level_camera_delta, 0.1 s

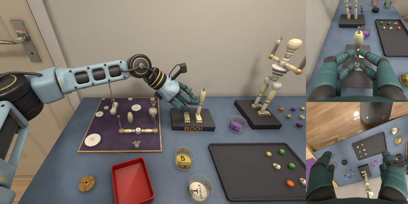R 375 105 127, 0 100 0, -94 0 34, 112, tips 19 -66 131, 19 66 131, -19 66 131, -19 -66 131. L 130 316 408, 79 62 0, 0 0 -100, 8, tips 19 12 131, 19 -12 131, -19 -12 131, -19 13 131. Base. Head 20 37. Camera 403, 0 61 79, 100 0 0

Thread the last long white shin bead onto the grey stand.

R500500500i500500500m500500500r500500500 L500500500500500500499t500500500i500500500m500509497r500490497 B500500500
